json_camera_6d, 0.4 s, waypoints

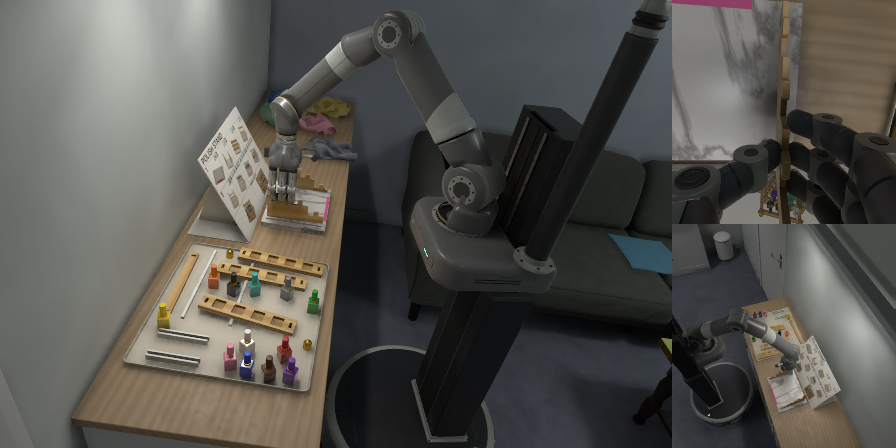R -167 -94 1481, -11 86 50, -6 50 -86, 0, tips 0 -13 175, 30 10 178, 0 10 178, -30 10 178. Base. Camera 1687, 13 -81 -57
{"arm": {"position": [-0.167, -0.094, 1.481], "rotation": [0.992, 0.126, 0.000, -0.063, 0.501, -0.863], "gripper": 0.000, "thumb": [0.000, -0.013, 0.175], "index": [0.030, 0.010, 0.178], "middle": [0.000, 0.010, 0.178], "ring": [-0.030, 0.010, 0.178]}, "base": [0.000, 0.000, 0.000]}

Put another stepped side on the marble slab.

{"arm": {"position": [-0.168, -0.088, 1.486], "rotation": [0.992, 0.125, -0.001, -0.063, 0.492, -0.868], "gripper": 0.000, "thumb": [0.000, 0.010, 0.164], "index": [0.030, -0.003, 0.172], "middle": [0.000, -0.002, 0.172], "ring": [-0.030, -0.001, 0.173]}, "base": [0.000, 0.000, 0.000]}
